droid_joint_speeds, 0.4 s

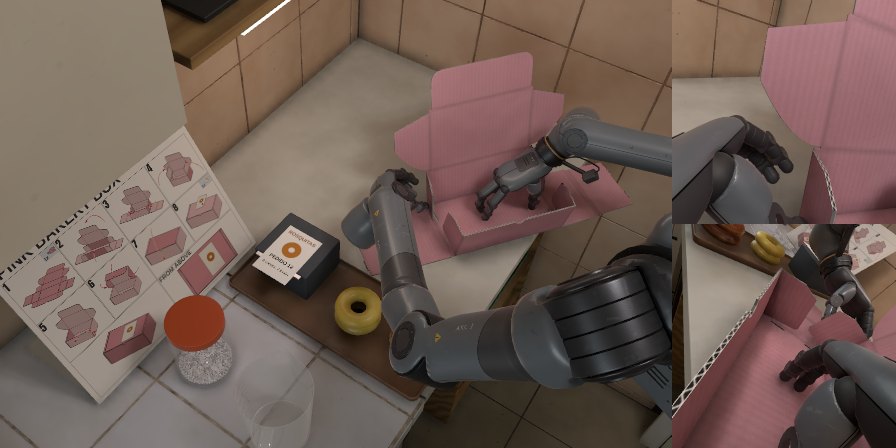R joints 18 38 -37 93 67 -55 -45, 521 -141 908, 1 2 -100, 33 94 2, 89, tips 17 -6 123, 28 99 125, 6 99 124, -13 40 67. L joints 27 20 -33 66 83 -32 3, 630 18 932, -9 -79 -61, -99 15 -4, 44, tips 17 -16 123, 26 -77 125, 6 -77 125, -13 -40 67. Torso joints 850. Base. Camera -93 639 1995, 54 -32 -78, -51 -86 1

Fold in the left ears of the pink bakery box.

[0.00, 0.00, 0.00, 0.00, 0.00, 0.00, 0.00, 0.23, 0.000, 0.000, 0.000, 0.000, 0.000, 0.000, 0.000, 0.000, 0.000, 0.000, 0.000, 0.000, 0.16, -0.26, 0.27, -0.50, 0.55, -0.32, -0.57, 0.54, -0.002, -0.021, 0.001, -0.002, 0.012, 0.000, 0.000, 0.012, 0.000, 0.000, 0.000, 0.000, 0.000, 0.000, 0.000, 0.000]
